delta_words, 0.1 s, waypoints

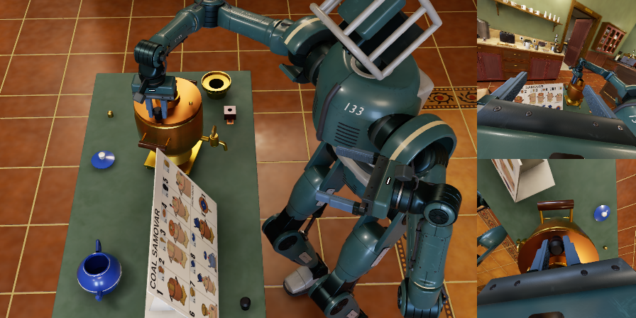R -222 1188 1173, 0 100 -1, -100 0 9, 26. L 182 905 730, -91 7 41, 41 -3 91, 110. Base. Camera 1462, 0 76 65, 100 0 0

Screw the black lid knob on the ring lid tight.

R right 0 tipaway 1 cw 40 close 9 L right 0 B500500500
